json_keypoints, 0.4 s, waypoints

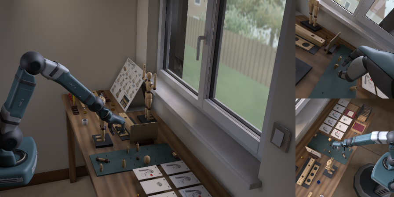R 550 187 145, 0 20 -98, 100 6 1, 9, tips 15 30 123, 16 64 125, 6 43 74. Base. Camera 342 -1376 1004, 21 90 -39, 98 -21 4
{"arm": {"points": [549.8, 163.2, 262.6, 535.3, 186.3, 144.8, 564.3, 188.1, 145.2], "thumb": [15.2, 29.7, 123.4], "index": [15.9, 64.2, 124.6], "middle": [6.3, 43.4, 74.0]}, "base": [0.0, 0.0, 0.000]}

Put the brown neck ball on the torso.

{"arm": {"points": [651.8, 113.0, 172.9, 636.4, 129.9, 53.8, 671.5, 129.9, 54.5], "thumb": [14.8, 26.0, 124.3], "index": [15.3, 67.7, 125.3], "middle": [6.3, 43.4, 74.7]}}
